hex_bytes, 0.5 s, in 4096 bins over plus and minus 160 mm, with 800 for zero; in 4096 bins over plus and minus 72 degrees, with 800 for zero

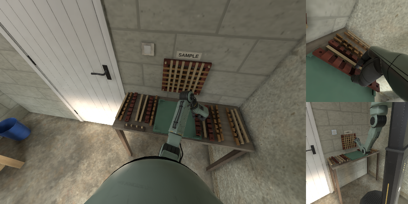R 335 727 478, 4 100 2, 98 -3 -18, 13, tips 19 34 149, 21 77 150, 8 54 76, -14 52 67. Base. Head 1 49. Camera 796, 0 76 66, 100 0 0

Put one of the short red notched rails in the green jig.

80080082F800800800FFF80E7FC7FA800800800800800800800800800800800800800800
